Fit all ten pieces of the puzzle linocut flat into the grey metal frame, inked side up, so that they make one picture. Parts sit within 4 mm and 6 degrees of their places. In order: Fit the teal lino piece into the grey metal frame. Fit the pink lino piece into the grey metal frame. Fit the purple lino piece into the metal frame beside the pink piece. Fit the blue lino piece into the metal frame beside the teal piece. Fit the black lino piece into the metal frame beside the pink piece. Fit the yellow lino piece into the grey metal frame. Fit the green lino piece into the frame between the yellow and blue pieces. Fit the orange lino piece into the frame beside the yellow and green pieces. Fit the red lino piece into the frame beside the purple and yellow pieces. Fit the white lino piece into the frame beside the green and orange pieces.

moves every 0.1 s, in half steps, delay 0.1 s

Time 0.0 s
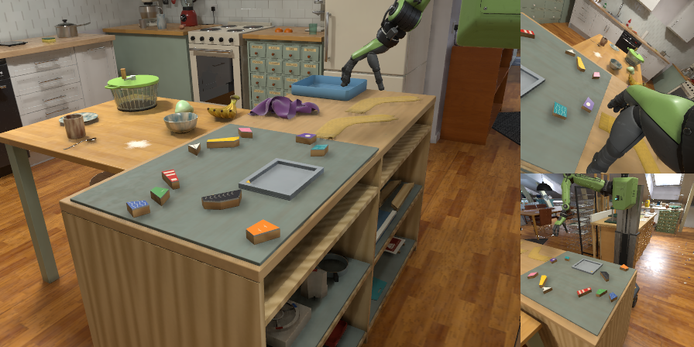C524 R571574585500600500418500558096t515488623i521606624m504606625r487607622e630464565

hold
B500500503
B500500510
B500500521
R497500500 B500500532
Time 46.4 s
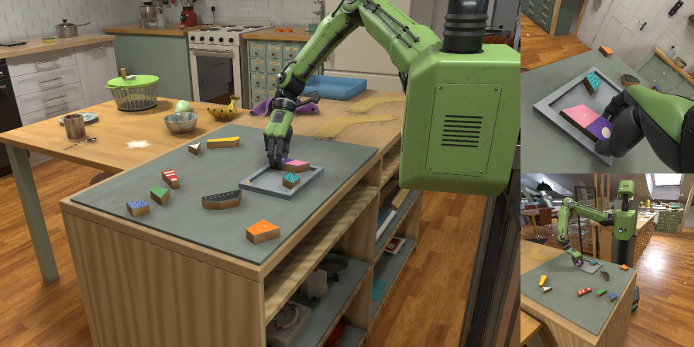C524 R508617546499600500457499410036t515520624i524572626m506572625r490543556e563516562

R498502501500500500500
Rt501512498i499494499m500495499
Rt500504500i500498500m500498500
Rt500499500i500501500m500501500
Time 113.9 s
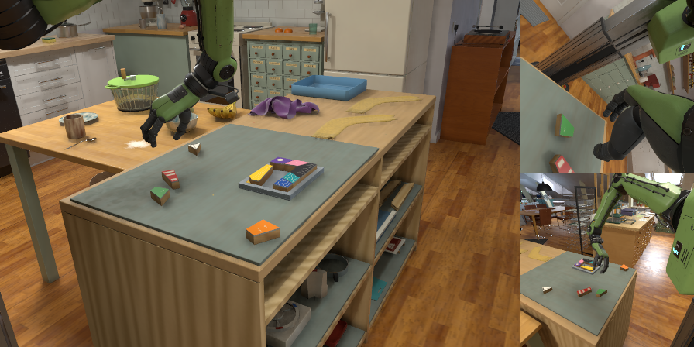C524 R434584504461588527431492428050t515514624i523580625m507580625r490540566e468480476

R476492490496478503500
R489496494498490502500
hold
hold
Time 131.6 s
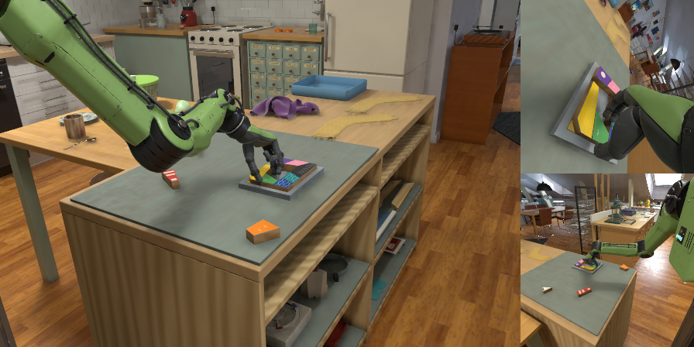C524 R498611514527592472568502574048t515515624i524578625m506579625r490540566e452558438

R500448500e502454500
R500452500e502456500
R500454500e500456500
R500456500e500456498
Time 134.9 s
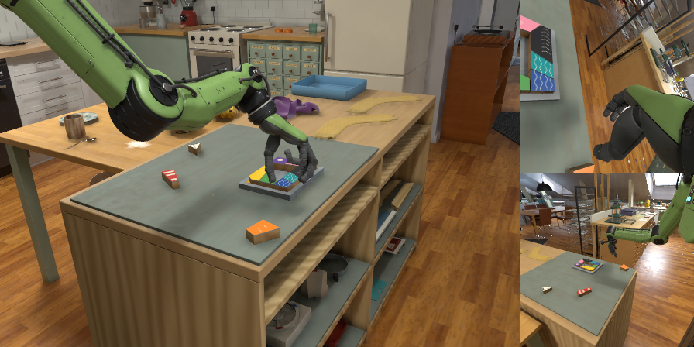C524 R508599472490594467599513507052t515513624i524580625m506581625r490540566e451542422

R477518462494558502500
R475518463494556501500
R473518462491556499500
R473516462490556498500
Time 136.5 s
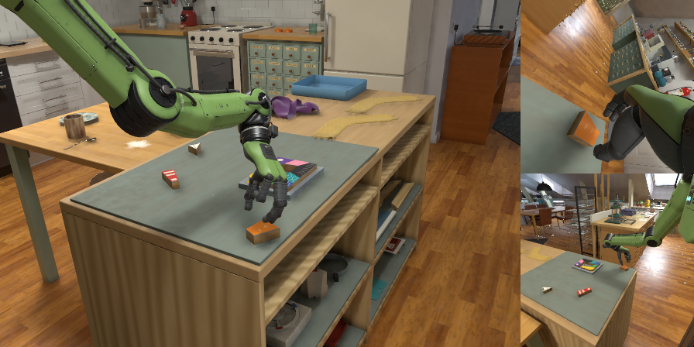C524 R493610455467591475562501422052t515513624i524580625m506581625r490540566e449544431

R500544500505500502500t500505500i500496500m500496500
R500536500i500495500
R499522498503500501500t500505500m500496500
R500510500t500504500i500496500m500496500
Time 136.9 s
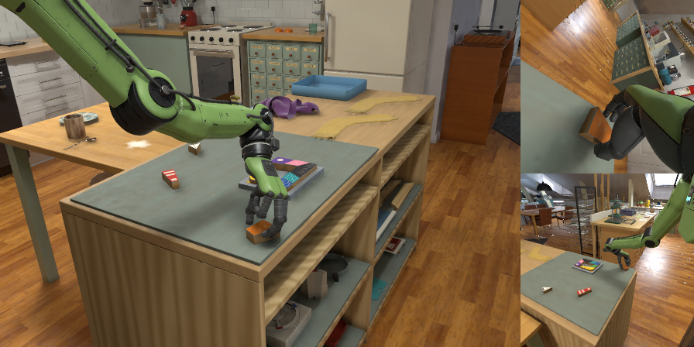C524 R493618455465591478562505422044t515517624i524576625m506577625r490540566e448544434

Rt500504500i500496500m500496500
Rt500504500i500496500m500496500
Rt500499500i500501500m500496500
Rm500496500
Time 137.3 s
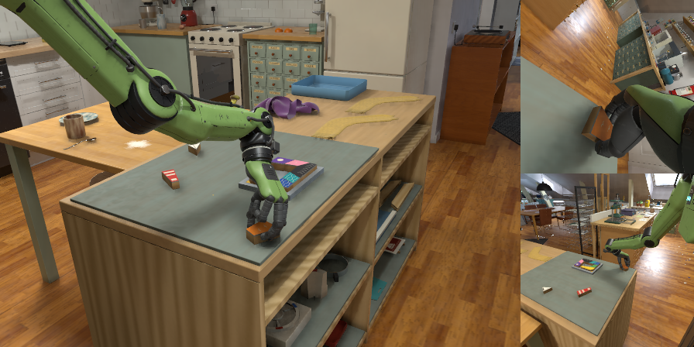C524 R493619455465591478562505422038t515520625i524574625m506572625r490540566e448544434

Rm500496500
Rt500502500m500501500
Rt501508499i500497500m500499500r500500499
Rt501510499i499496500m500498499r500500497
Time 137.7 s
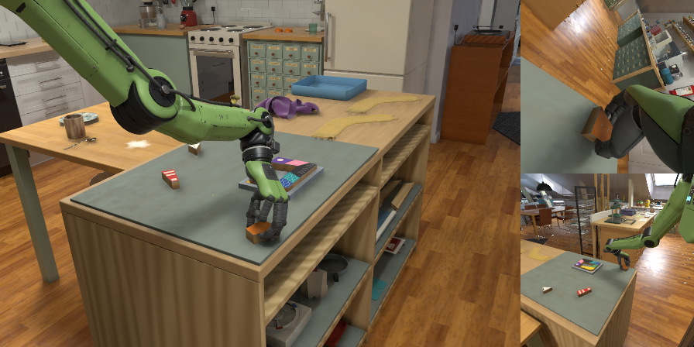C524 R493619455465591478562505422039t515519625i524575625m506571625r490540566e448544434

Rt500506499
Rt500506499m500496499r500500497
R498500501t500508499i500496499r500500497
Rt500509498i500495499
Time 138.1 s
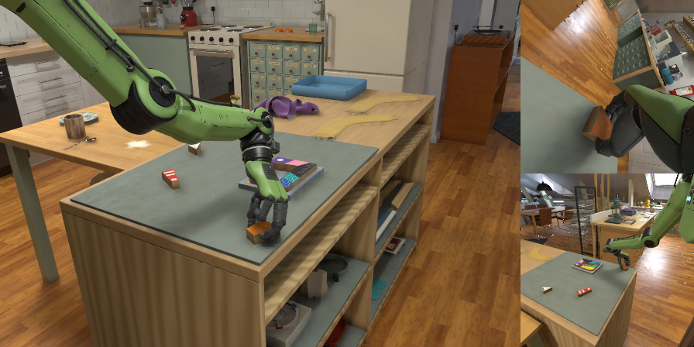C524 R493619455465591478562505422036t515521624i523574625m506570625r490540562e448544434

Rt500510498i500494499m500494498r500500497
Rt500511498
Rr500501497
R500496500t501511498
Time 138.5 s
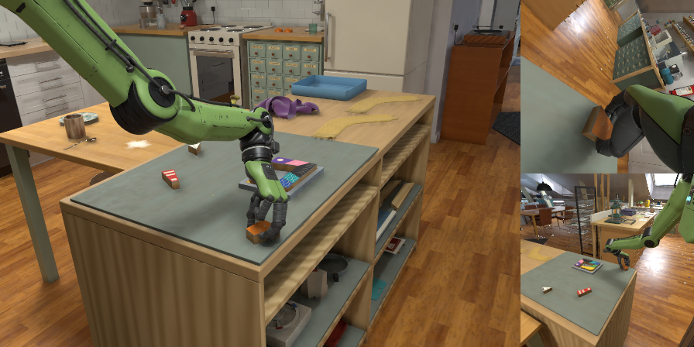C524 R493619455465591478562505422035t515521624i524573625m507570625r490541558e448544434

R500488500r500501498
R500474500497498499500t501512498i499494499m499494498r500501499
R501458502497498499500r500501499
R502450510498494501500m500493498r500501499
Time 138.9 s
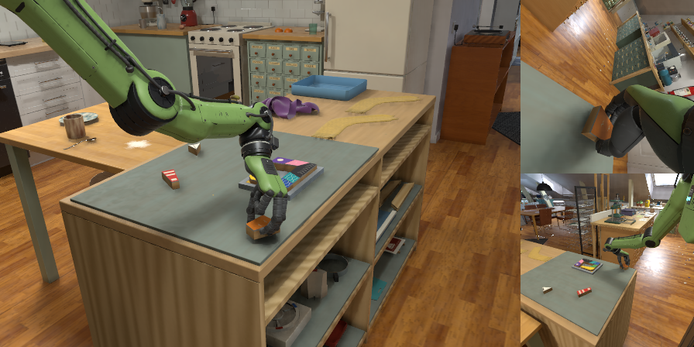C524 R493613455466591476563503423035t515521624i523573625m506570625r490542556e448544432

R506448524502484504500t501513498
R510452539508472508500i500493499
R514460553512460512500t501514497
R516466563514452513500
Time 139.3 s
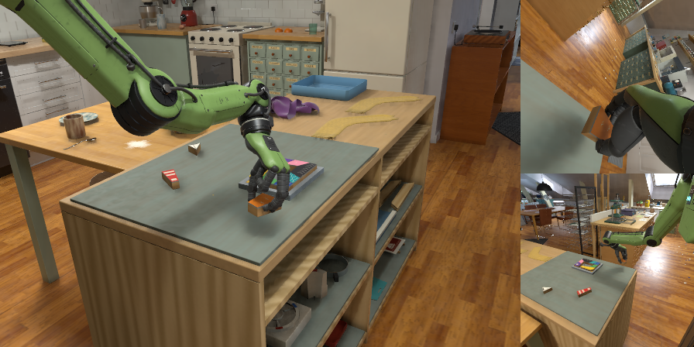C524 R495603463466590474577511437035t515521624i524573625m507570625r490543556e450543431

R516466569514448513500
R515466572514446512500
R513468573513444510500
R513466573513444505500
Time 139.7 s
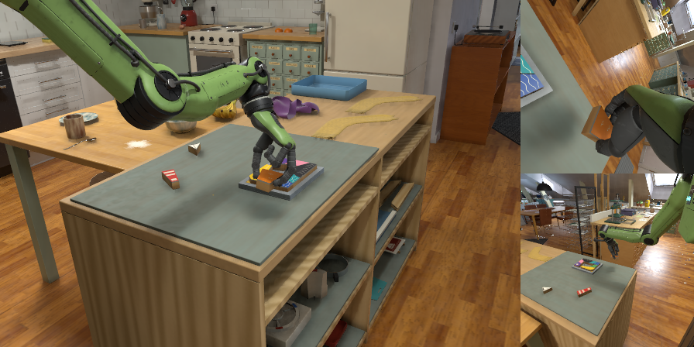C524 R499596478470590470594523474035t515521624i524573625m507570625r490543556e451541435

R511466571512442503500
R509464572509442501500
R508464570508442499500
R507462573507442495500
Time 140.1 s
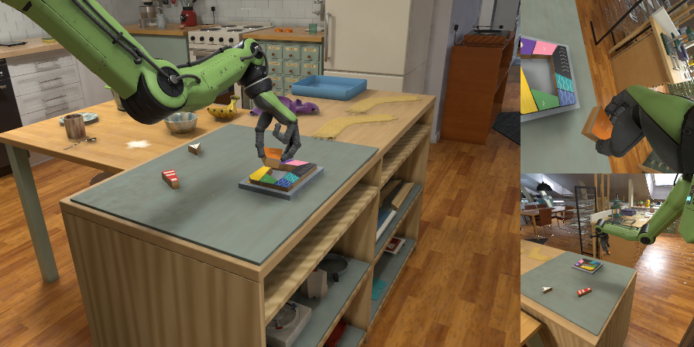C524 R502588493483593466595524518035t515521624i524573625m507570625r490543556e451540439

R506464571506444493500
R504462570505444491500
R501462569503444488500
R502462571505444485500
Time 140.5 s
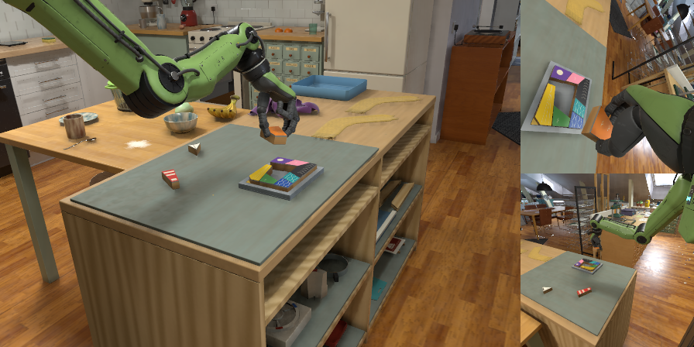C524 R504580508504594466580517557035t515521624i524573625m507570625r490543556e450540445

R501462569503444481500
R500462565500448480500
R499464559500454480500
R499472548499464483500
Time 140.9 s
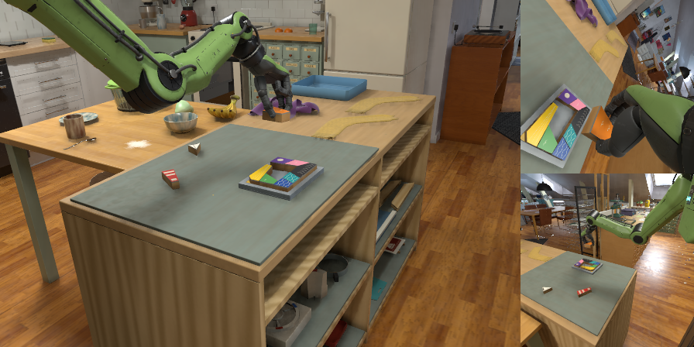C524 R506572522530592473554507584035t515521624i524573625m507570625r490543556e449539450

R499482533500476489500
R499490518501488493500
hold
R500498500500498500500
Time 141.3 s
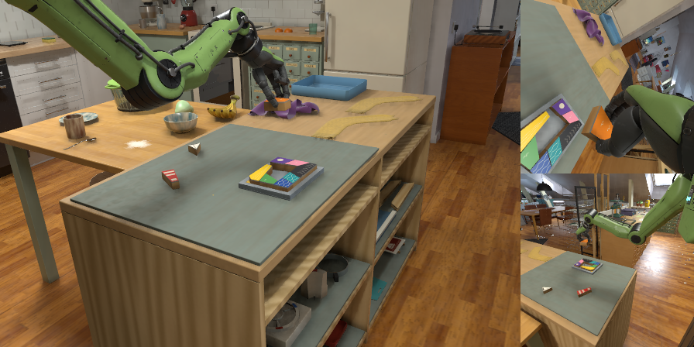C524 R506569527538590478544504590035t515521624i524573625m507570625r490543556e448539452

hold
R498500501500500500500
R498500501
hold
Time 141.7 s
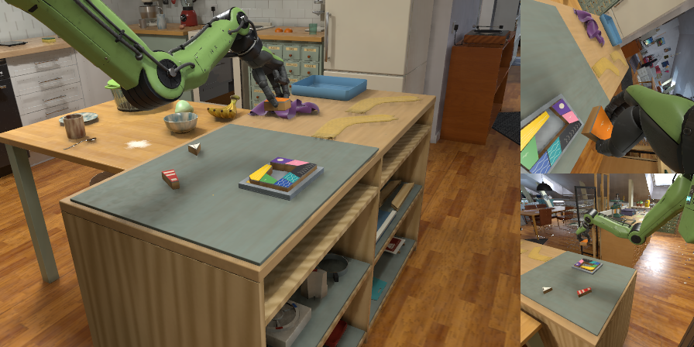C524 R506569527538590478543504590035t515521624i524573625m507570625r490543556e448539452

hold
R498500501
hold
Rt502514497m499493498
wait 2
R500506500e500506500
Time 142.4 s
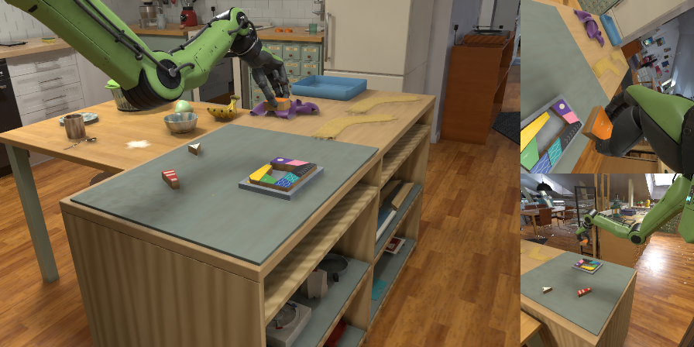C524 R506569527538590478543504590035t515521624i524573625m506570625r490543556e448539452

R500518500e500518500
R500532500e500532500
R500542500e500540500
R500550500e497544499
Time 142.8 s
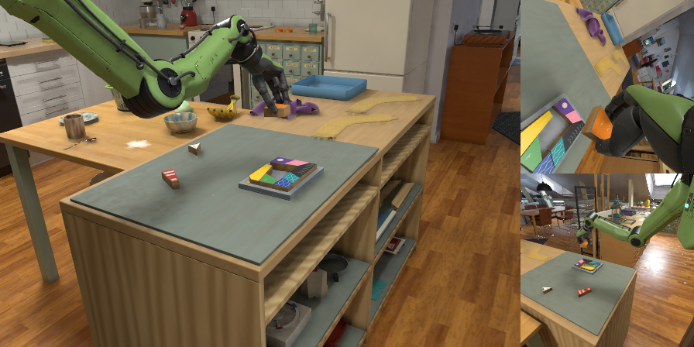C524 R506576527538590478543504590035t515521624i524573625m506570625r490543556e448545452

R498550501e497544499
R498546501e498544501
R498542501e500542500
R500540500e500542500
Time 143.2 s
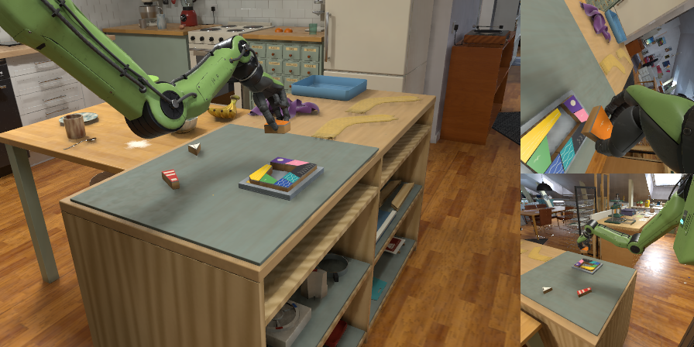C524 R506586527538590478543504590035t515521624i524573625m506570625r490543556e447555451

R500542500e500542500
R500542500e500542500
R498542501e500542500
R498544501e500542500
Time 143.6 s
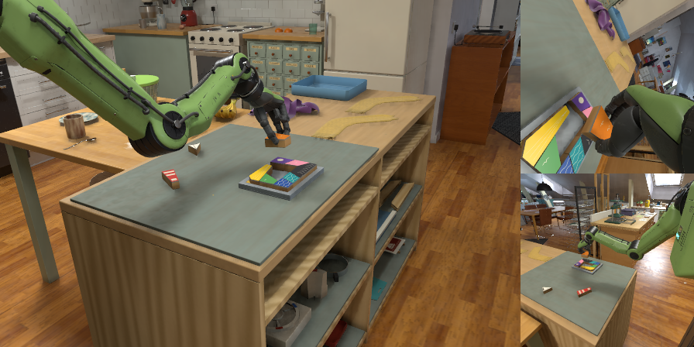C524 R506595527538590478543504590035t515521624i524573625m506570625r490543556e447564451

R498542501e500542500
R498542501e500542500
R500534500e501540502
R500524500e503534501
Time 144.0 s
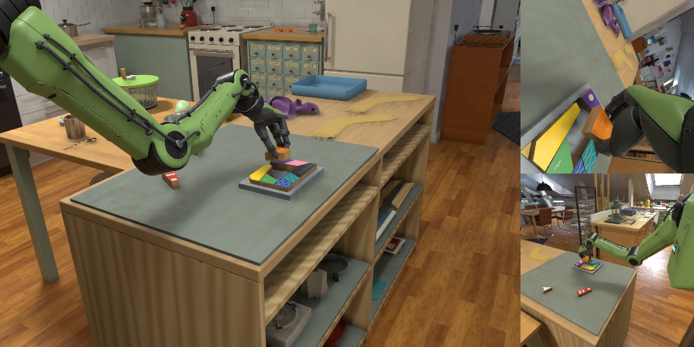C524 R506605527538590478543504590035t515521624i524573625m506570625r490543556e447574451

R500510500e501518502
hold
hold
Rt500514497i499492498
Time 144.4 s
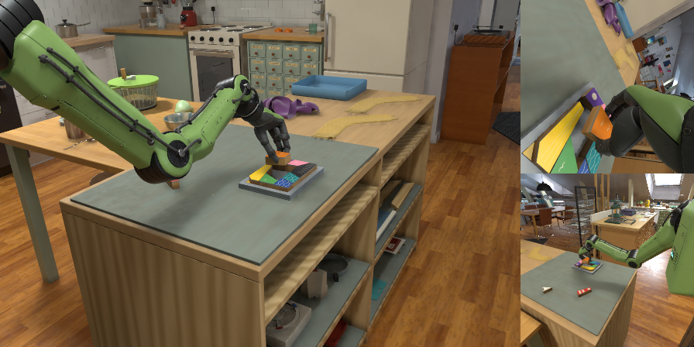C524 R506606527538590478543504590035t515521624i524573625m506570625r490543556e448576452

hold
hold
R498506501
R499514503500498500500
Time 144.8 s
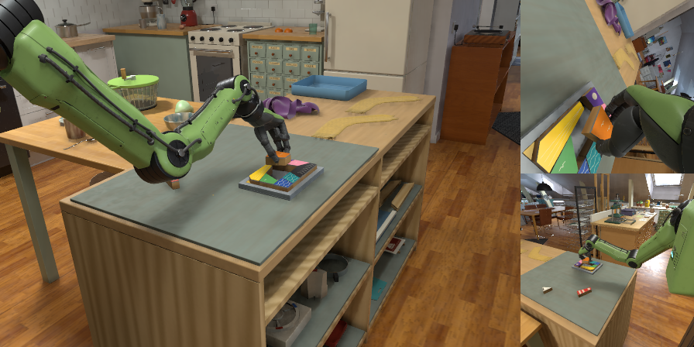C524 R506606527538590478543504590035t515521624i524573625m506570625r490543556e448576452

R501522502
R501524502
R498522501501500502500
R498518501
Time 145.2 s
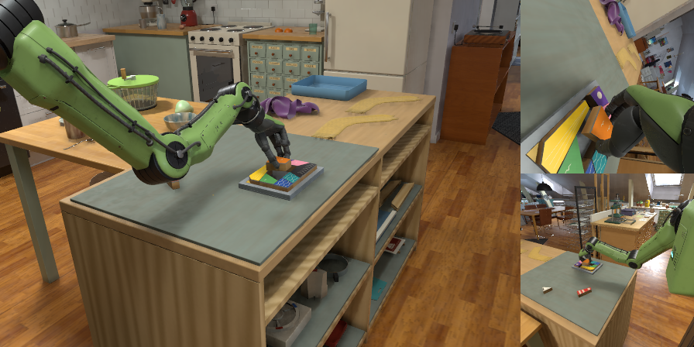C524 R506611528538590478543504590035t515521624i524573625m506570625r490543556e447577451

R500518500
R499518498
R499520498501502502500
R499520498
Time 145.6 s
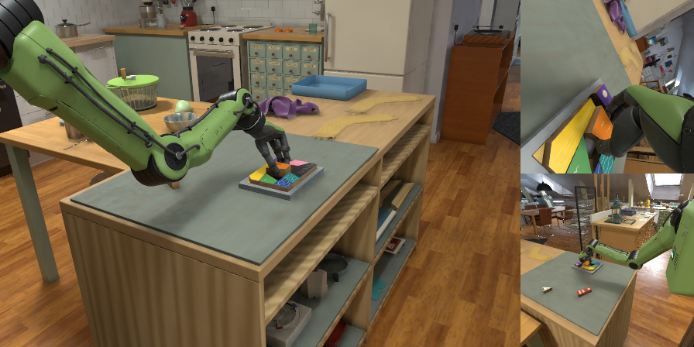C524 R506615527537590478543504590035t514521624i524573625m506570625r490543556e446577451

R500516500
R500512500500500500500
R500506500
hold
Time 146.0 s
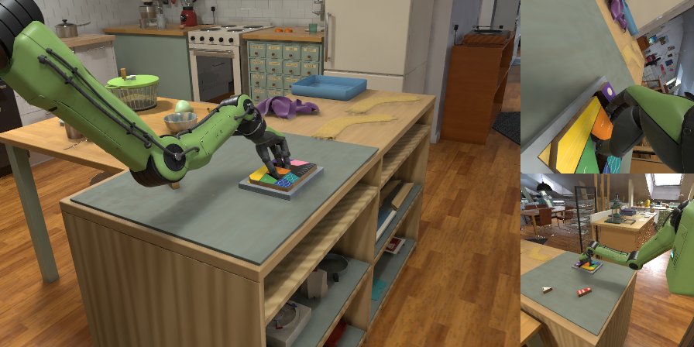C524 R506618527536591478543504590035t514521624i524573625m506570625r490543556e446577451

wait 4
R502500499
hold
hold
hold
R501500502501502502500
Rt501511498i499495499m500495499
R501502502501502502500t500504500i500498500m500498500
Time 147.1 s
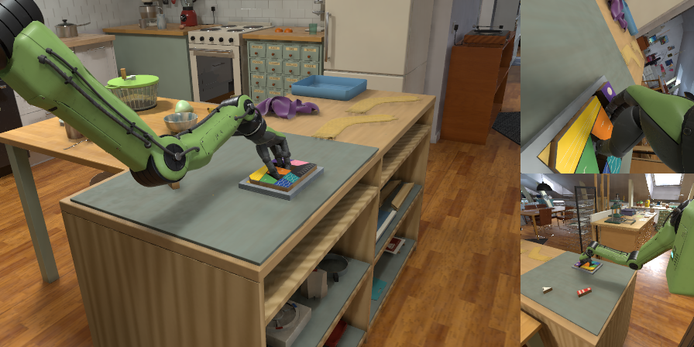C524 R507618527535591478544504590035t514521624i524573625m506570625r490543556e446577451

Rt500499500i500501500m500501500
Rt500498500i500502500m500502500
Rt500497500i500504500m500504500
Rt500496500i500504500m500504500
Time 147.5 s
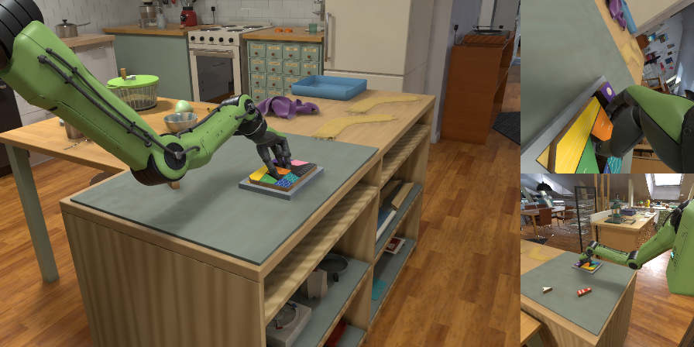C524 R507618528535591478544504589039t514519624i524575625m506571625r490543556e446577452

Rt501495500i500504500m500507500r500498504
R499498498t501497500r500497506
Rr500498508
hold
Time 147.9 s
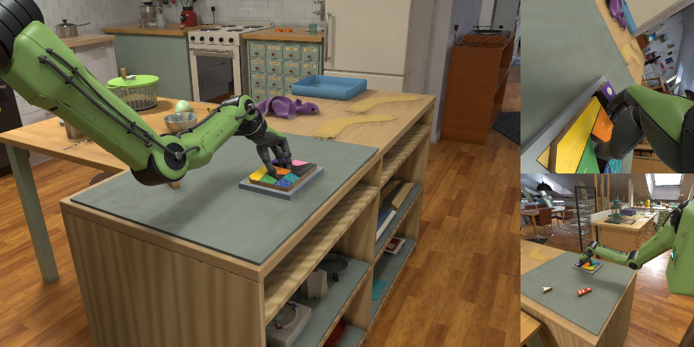C524 R507618527535591478544504589049t515514624i524579625m506578625r490540560e446577451

Rr500500504
Rm500501500
hold
hold
R500492500m501502500
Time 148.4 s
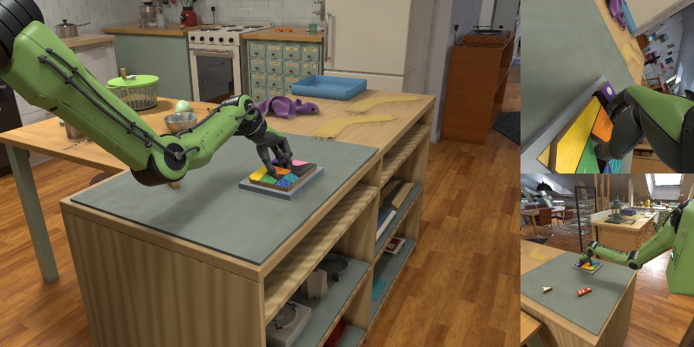C524 R507618527535591478544504589050t515514624i524579625m506579625r490540566e446577451

R500482500499500498500
R501476502m500501500
R500476504t500499500i500502500m500501500
R497472519502494495500
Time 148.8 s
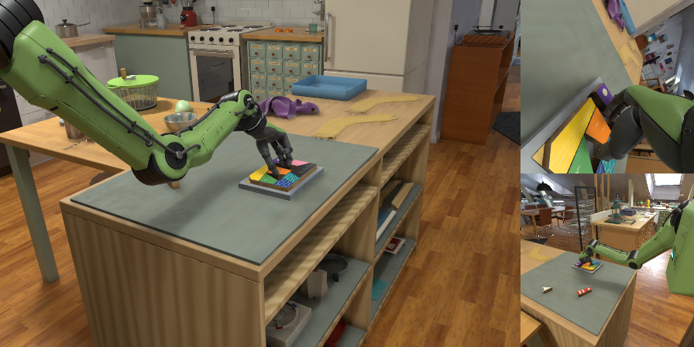C524 R507613528536591478544504589051t515514624i524580625m507581625r490540566e447576452

R497470538505484491500
R494478561509476485500t500499500
R491490576512470482500
R490498567511474485500
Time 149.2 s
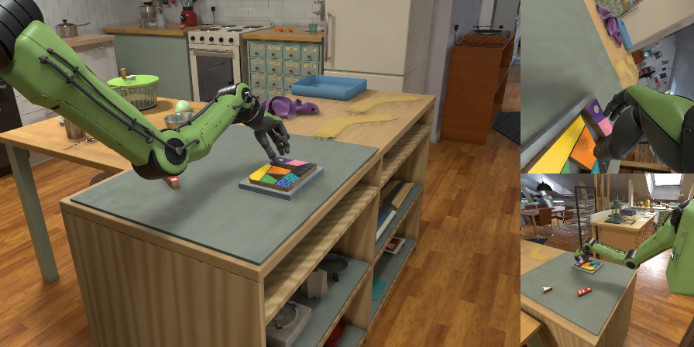C524 R506609540547588490529495596053t515513624i524581625m507581625r490540566e445575457

R492500547509484490500
R495500524506492493500
hold
hold
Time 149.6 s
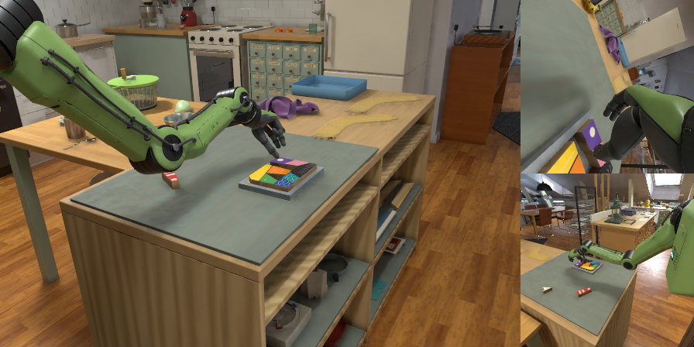C524 R505609547552585498521490597053t515513624i524581625m507581625r490540566e443575460

R500500500500500500500
R500502500
R500508500
R500514500
R500524500
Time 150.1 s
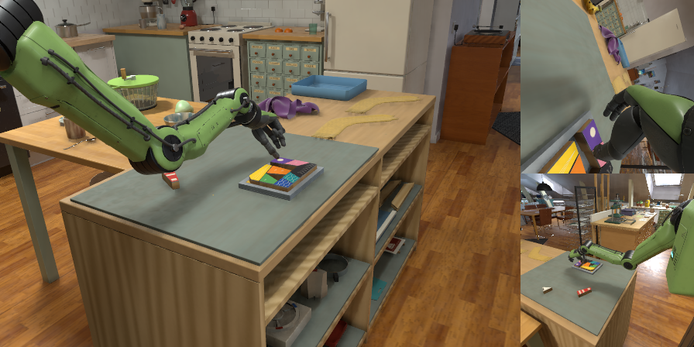C524 R505610547552585498520490597053t515513624i524581625m507581625r490540566e443575460

R498530501501500502500
R498528501
R498518501
R501508502
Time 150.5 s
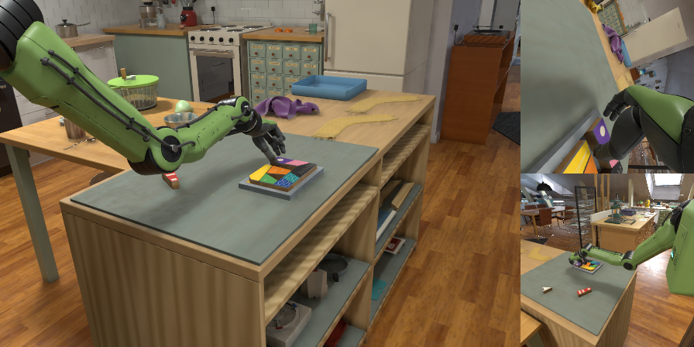C524 R505616547551586498520490597053t515513624i524581625m507581625r490540566e442575460

R502502506
R503500507
R501500508
hold
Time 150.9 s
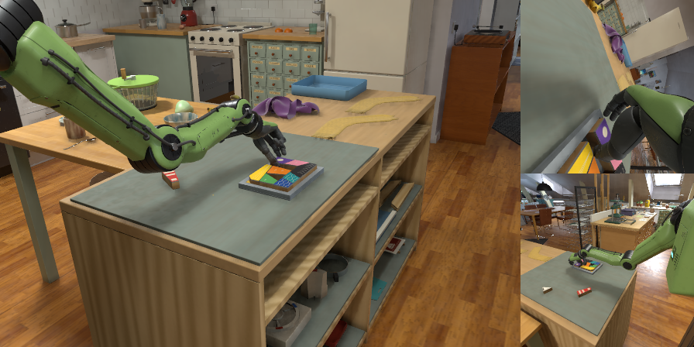C524 R506616548551586498520490597053t515513624i524581625m507581625r490540566e443574461

hold
R498494496
R498486494
R497476493
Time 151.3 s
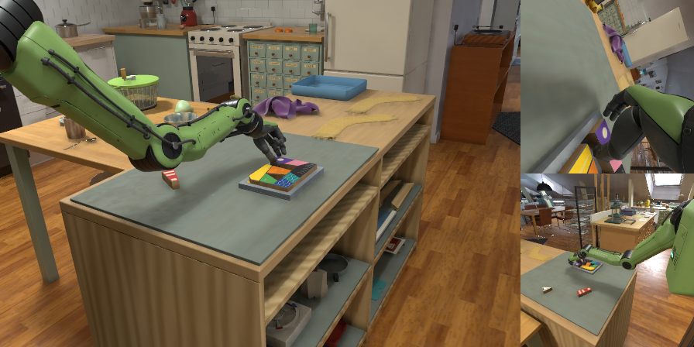C524 R506615548551586498520490597053t515513624i524581625m507581625r490540566e443575461

R497470493499500498500
R498472496
R499480498
R500488500
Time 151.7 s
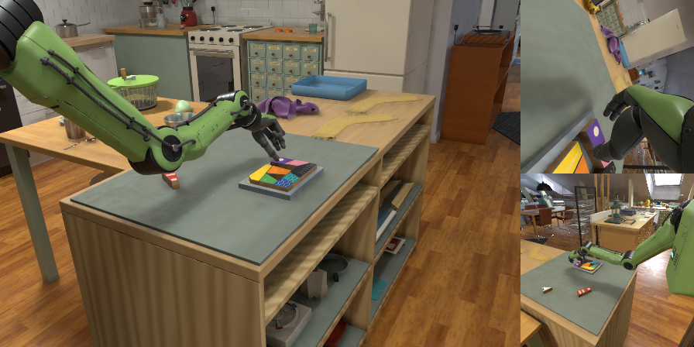C524 R505610547552585498520490597053t515513624i524581625m507581625r490540566e443575460

hold
R502500499500500500500
hold
hold
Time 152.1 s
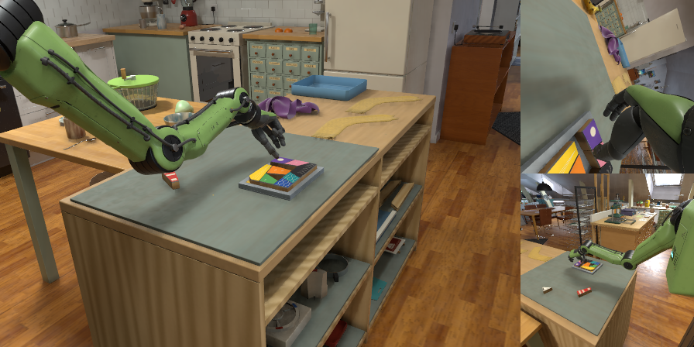C524 R505609547552585498521490597053t515513624i524581625m507581625r490540566e443575460

hold
B500500504
B500500515
B500500532
R497500503 B500500548
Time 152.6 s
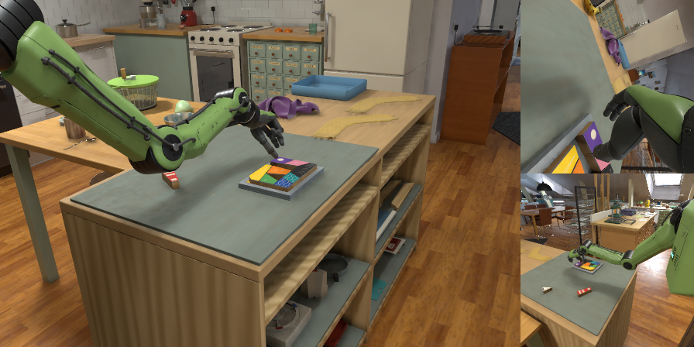C524 R502609551552585499518490598053t515513624i524581625m507581625r490540566e441575464

R495498504 B500500560
R497498503 B500500566
B500500568
R500500500 B500500564
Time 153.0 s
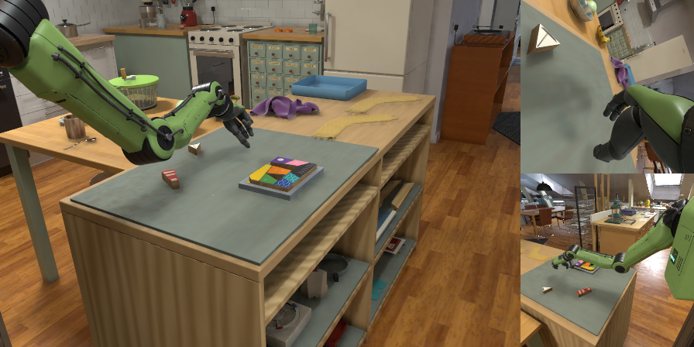C524 R475609576551585509499490599053t515513624i524581625m507581625r490540566e432575480

B500500557
B500500545
B500500530
R502500498 B500500513
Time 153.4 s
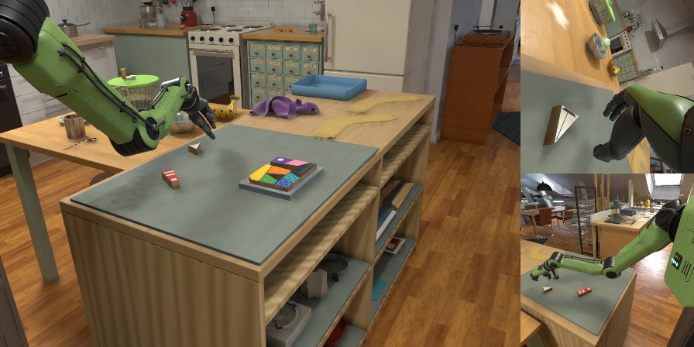C524 R449609593549585517484490598053t515513624i524581625m507581625r490540566e423575490

R504500496
hold
hold
hold
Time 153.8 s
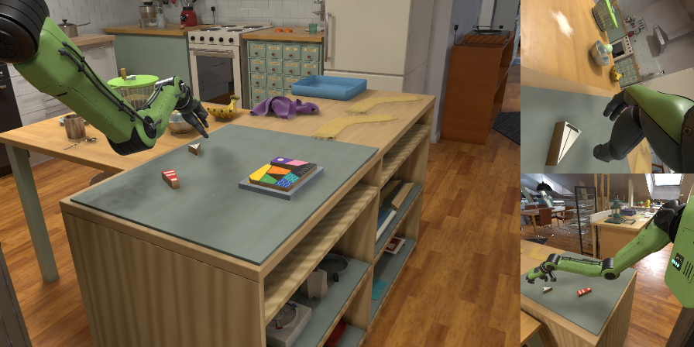C524 R448609594549585518483490598053t515513624i524581625m507581625r490540566e423575490

hold
R508500492508500498500t500505500i500495500m500495500
R516498480518498496500
R523494460530494491500t500505500i500495500m500495500
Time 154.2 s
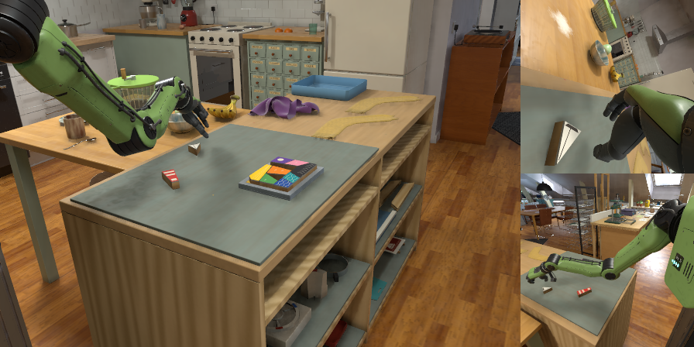C524 R449609593550584521483486597048t515515625i524578625m507578625r490540566e425577485

R527484439542486487500t500501500i500500501m499500500
R524474417548478485500t500506499i500498500m500498500r500501499
R520462404546468487500t500501500i500499500m500499500r500500501
R512456396538458487500t501506499i500496499m500496499r500500499
